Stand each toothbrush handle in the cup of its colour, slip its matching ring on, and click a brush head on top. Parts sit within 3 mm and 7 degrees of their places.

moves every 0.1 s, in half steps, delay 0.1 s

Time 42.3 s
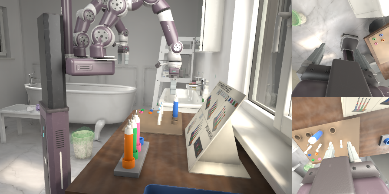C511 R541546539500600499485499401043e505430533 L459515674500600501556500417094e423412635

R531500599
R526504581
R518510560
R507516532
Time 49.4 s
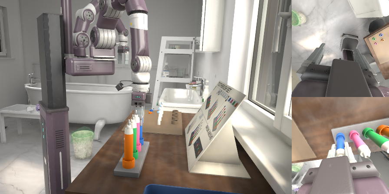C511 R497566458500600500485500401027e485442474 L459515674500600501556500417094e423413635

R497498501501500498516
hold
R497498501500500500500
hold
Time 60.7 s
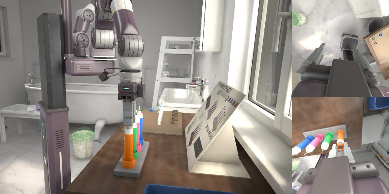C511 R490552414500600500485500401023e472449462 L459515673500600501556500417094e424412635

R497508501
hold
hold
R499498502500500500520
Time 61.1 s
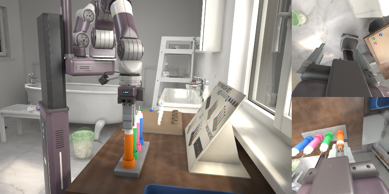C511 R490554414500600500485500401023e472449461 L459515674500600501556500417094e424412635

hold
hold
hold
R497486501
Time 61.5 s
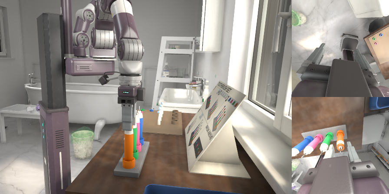C511 R490553414500600500485500401043e472449461 L459515673500600501556500417094e424412635

R496464503
R498446514
R499436530
R502440552
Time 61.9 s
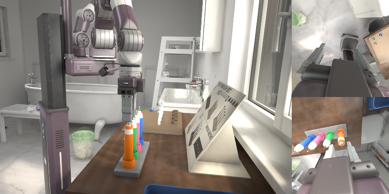C511 R490542418500600500485500401043e471441465 L459515673500600501556500417094e424412635

R507448579
R510464596
R512476605
R512486610
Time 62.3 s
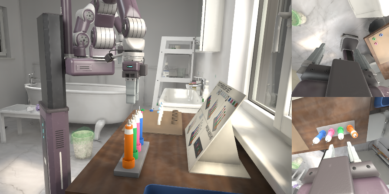C511 R492536436500600499485499401043e471428478 L459515674500600501556500417094e424412635

R512494610
R511500612
R510506609
R510510611
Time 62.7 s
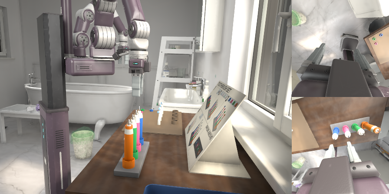C511 R495536459500600499485499401043e472422491 L459515674500600501556500417094e424412635

R510512611
R510516611
R509518608
R507522607
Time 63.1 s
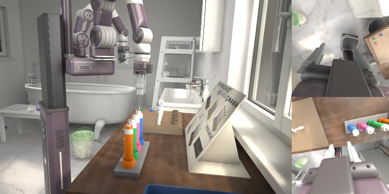C511 R498539482500600499485499401043e475420502 L459515674500600501556500417094e424412635

R506524605
R505526606
R506526605
R504528604500500500500
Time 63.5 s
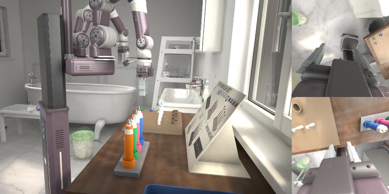C511 R500546507500600499485499401043e481422512 L459515674500600501556500417094e424412635

R501530605
R501532605
R501534605
R500534604
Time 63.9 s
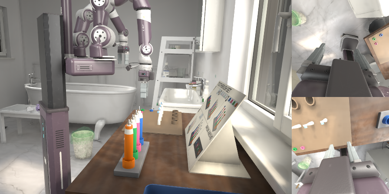C511 R501552527499600499485499401043e487427527 L459515674500600501556500417094e424412635

R500536604e510536578 Le500500500
R499536601e503536579
R496534602e498536579 Le500500500
R495536604e497536581
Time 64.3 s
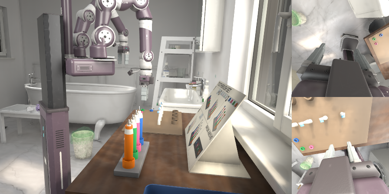C511 R501560549499600499485499401043e490434544 L459515674500600501556500417094e423413635

R498536603e493540576 Le500500500
R498536603e488542572 Le502498501
R493536603e486544571 Le501496503
R493538603503500499500e485546568 Le501498503
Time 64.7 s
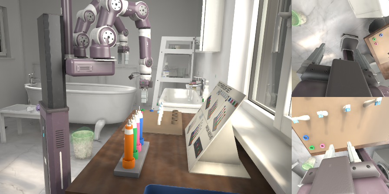C511 R501569574500600499485499401043e489443560 L459515674500600501556500417094e424412635

R493538603
R492538600
R492538600
R491540593
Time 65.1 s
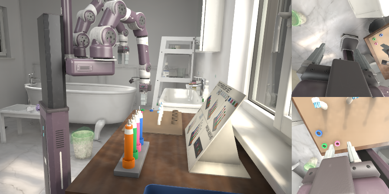C511 R500577596500600499485499401043e486454574 L459515674501600501556500417094e424412635

R492538582
R493536561
R496532536
R498524514
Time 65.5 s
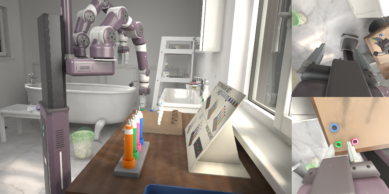C511 R499585608500600500485500401043e484464582 L459515674501600500555500417094e424412635

R498510504
hold
hold
hold
hold
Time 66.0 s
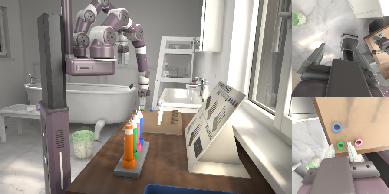C511 R499586608500600500485500401043e484466582 L459515674501600500556500417094e424412635

hold
R500500496
hold
R500498496
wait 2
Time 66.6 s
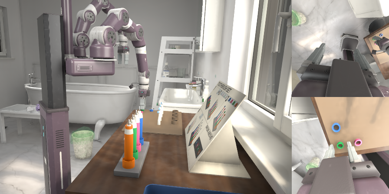C511 R499586607500600500485500401043e484465582 L459515674501600500556500417094e424412635

R500506500
R500512500
R498514499
R499512497
R499506497
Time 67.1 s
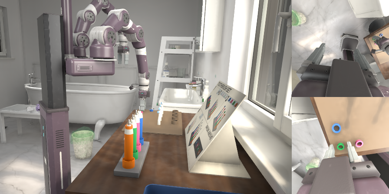C511 R499589608500600500485500401043e484468583 L459515674501600500556500417094e424412635

hold
hold
R499498497500500500477
hold
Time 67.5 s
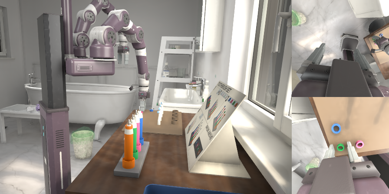C511 R499589608500600500485500401028e484469583 L459515674501600500556500417094e424412635

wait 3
R499498497500500500496
hold
hold
R501478494
R501456485
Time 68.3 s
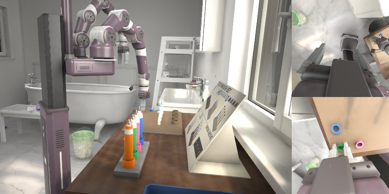C511 R499587607500600500485500401023e484467582 L459515674501600500556500417094e424412635

R502446459
R503446433
R503448413
R505452401
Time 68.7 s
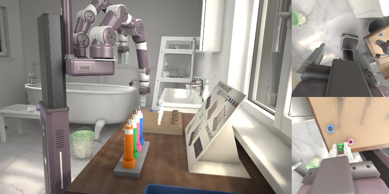C511 R500576595500600501485501401023e485454574 L459515674501600500556500417094e424412635

R505458396
R504462393
R504462393
R504462393
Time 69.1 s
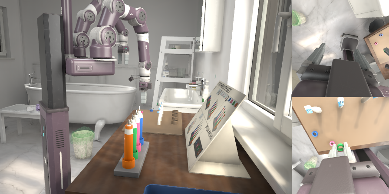C511 R501567572500600501485501401023e488443560 L459515674500600500556500417094e424412635

R502464393
R501466394
R500464392
R500464392e496466416
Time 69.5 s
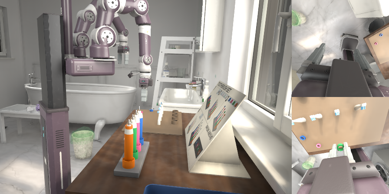C511 R501560549500600500485501401023e490434544 L459515674501600500556500417094e424412635

R499464394e485470415
R500464396e481470418 Le502500501
R499464394500500500500e476472420
R499466395e472474425 Le500502500
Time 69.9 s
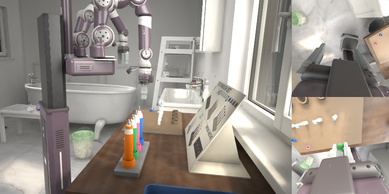C511 R501552527500600501486501401023e486427526 L459515674500600500556500417094e424412635

R498468393
R496470392
R496470392
R494470391
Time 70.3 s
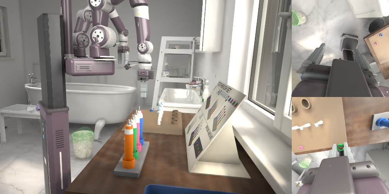C511 R500546504501600501485501401023e480422512 L459515674501600500556500417094e424412635

R492472390
R493474388
R493476388
R491478387
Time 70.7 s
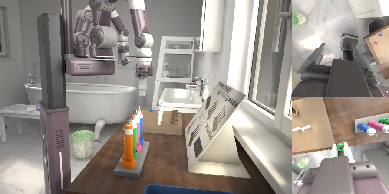C511 R499541484501600501486501401023e475421501 L459515674501600500556500417094e424412635

R491480387
R489484388
R490488387
R489494388
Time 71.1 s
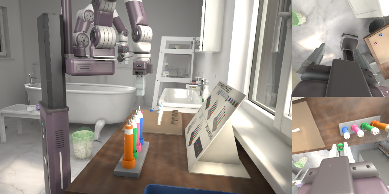C511 R496537460500600501485501401023e473423490 L459515674501600500556500417094e424412635

R487500388500500500500
R486506389
R486518403
R489528424
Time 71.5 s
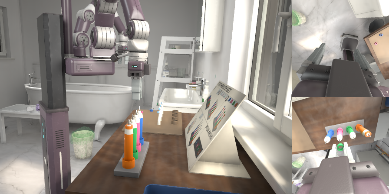C511 R494538437500600501485501401023e472431476 L459515674500600500556500417094e424412635

R494534453
R497532479
R499520493
hold
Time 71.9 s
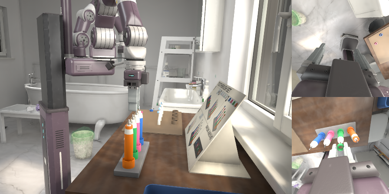C511 R493545428500600501485501401023e473437471 L459515673500600501556500417094e424412635

hold
hold
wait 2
R498498504
hold
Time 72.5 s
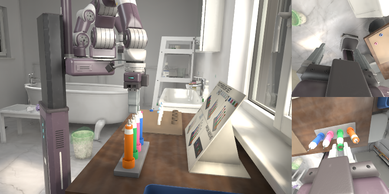C511 R493545428500600500485500401023e473437471 L459515674500600501556500417094e424412635

hold
hold
R497514501
R496528503
R496530503
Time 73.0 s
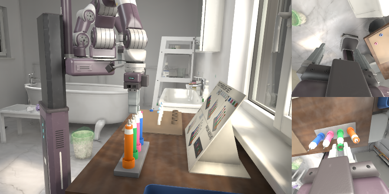C511 R492547428500600501485501401023e473439470 L459515674501600501556500417094e424412635

R497524501
R496522503
R496518503
R497510501
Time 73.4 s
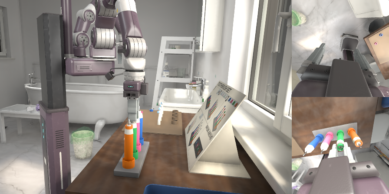C511 R492553429500600501485501401023e474443468 L459515674500600501556500417094e424412635

hold
hold
R499498502500500500520
hold
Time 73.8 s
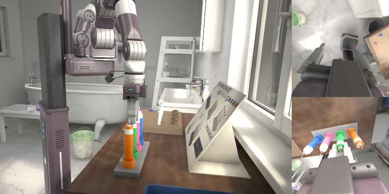C511 R492554428500600500485500401023e474443468 L459515674500600501556500417094e424412635

hold
hold
R497494501
R496474503
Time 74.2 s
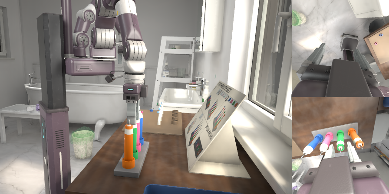C511 R492554429500600500485500401043e474443468 L459515674500600501556500417094e424412635

R495452506
R493438523
R495434544500500500500
R502442572
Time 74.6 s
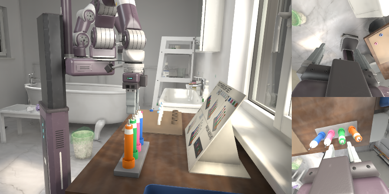C511 R491542433500600500485500401043e471433475 L459515673500600501556500417094e424412635

R506456594
R509474606
R511488612
R510500613
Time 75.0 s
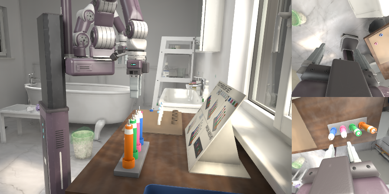C511 R494536455500600499485499401043e471423489 L459515674500600501556500417094e424412635

R512508614
R512516614
R512520610
R510526609502500501500e515504547
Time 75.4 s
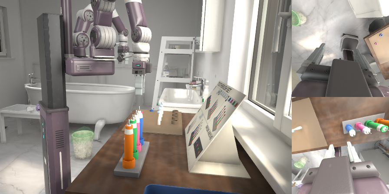C511 R497539478500600499485499401043e474420501 L459515674500600501556500417094e424412635

R509530608
R507532607
R508534605
R507536607
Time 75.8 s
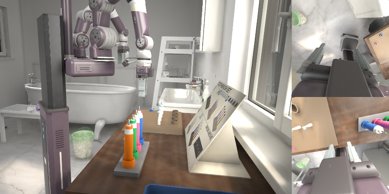C511 R500547504499600499485499401043e480423511 L459515674500600501556500417094e423413635

R505538606
R501540606e533532566 Le500498500
R501540605501500498500e525536574 Le500498500
R500540604e508540577 Le500498500
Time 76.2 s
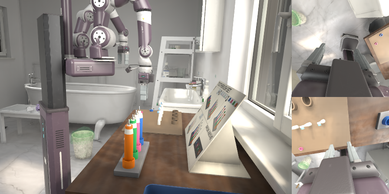C511 R501555524500600499485499401043e488429524 L459515674500600501556500417094e423413635

R498542603e498544579 Le500498500
R495542604
R492540605e490544577 Le500498500
R492540605e480546575 Le500498500
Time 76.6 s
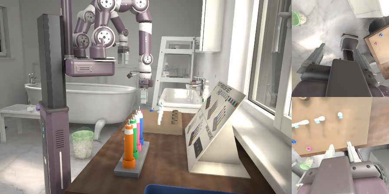C511 R501564547500600499485499401043e489438542 L459515674500600501556500417094e424412635

R492538605e483546574 Le500498500
R491540604e488546576 Le500498500
R490540606e486548575 Le502498501
R487542607e484550572 Le501498503
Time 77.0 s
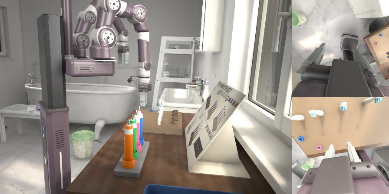C511 R499574572500600499485499401043e487448558 L459515674501600501556500417094e424412635

R485542601502500501500e482550567 Le501498503
R487540593
R487538580
R491536551503500499500
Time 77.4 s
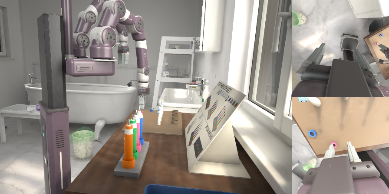C511 R497581589500600499485499401043e484459571 L459515674501600501556500417094e424412635

R494532526
R497518507
hold
hold
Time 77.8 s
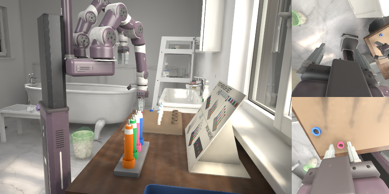C511 R497586593500600500485500401043e483463574 L459515674501600500556500417094e424412635

hold
hold
hold
R499500497
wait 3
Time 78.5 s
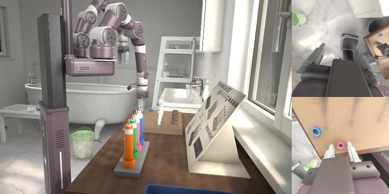C511 R497586593500600500485500401043e483463574 L459515674501600500556500417094e424412635

R499506497
R499512497
R498512499
R498510499
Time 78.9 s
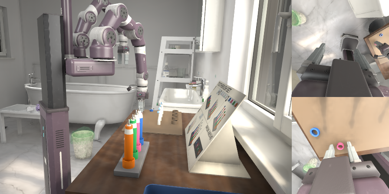C511 R497588593500600500485500401043e484465574 L459515674501600500556500417094e424412635

R499506497
hold
hold
R500498500500500500477
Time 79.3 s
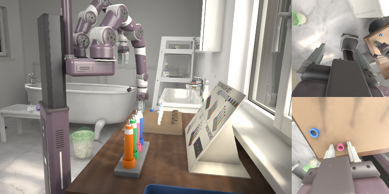C511 R497589593500600500485500401041e484466574 L459515674501600500556500417094e424412635

hold
R499498497
hold
hold
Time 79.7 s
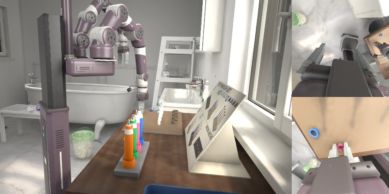C511 R497589593500600500485500401023e484466574 L459515674501600500556500417094e424412635

R498498499500500500496
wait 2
R501500498
R502496496
R501480494
R501462485
